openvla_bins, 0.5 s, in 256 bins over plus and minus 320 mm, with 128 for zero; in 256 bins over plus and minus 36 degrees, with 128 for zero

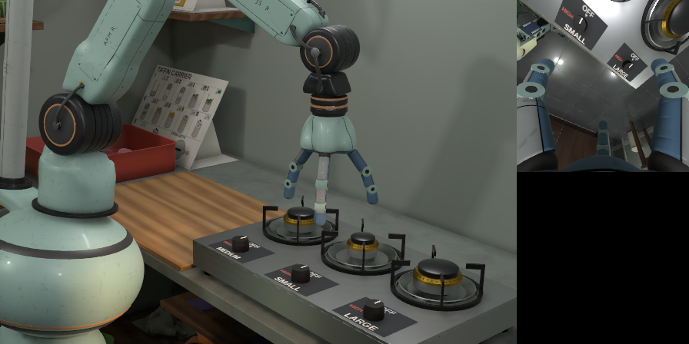R 114 49 1263, 1 96 27, 73 18 -65, 142, tips 0 -82 146, 71 41 147, -71 41 146. Base. Camera 673, 1 -96 -29

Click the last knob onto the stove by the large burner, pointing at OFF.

128 128 128 128 128 128 255 128 128 128 128 128 128 128 128 128 128 128 128
